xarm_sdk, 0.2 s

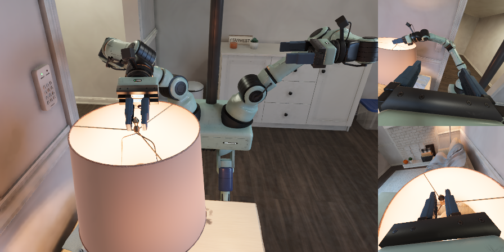R 588 -178 1204, 90 13 -42, 14 -99 0, 22. L 271 208 1287, -4 -100 -7, -100 4 6, 94. Camera 1123 -28 1511, -86 -5 -50, -7 100 1
right.set_servo_cartesian([588.4, -178.0, 1203.5, 179.5, -65.4, 8.7])
right.set_gripper_position(202)
left.set_servo_cartesian([270.6, 207.8, 1287.2, 138.3, -84.7, -50.7])
left.set_gripper_position(850)

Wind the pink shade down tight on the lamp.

right.set_servo_cartesian([587.5, -180.4, 1208.2, 180.9, -67.1, 30.4])
left.set_servo_cartesian([271.0, 207.5, 1286.9, 138.3, -84.7, -50.7])
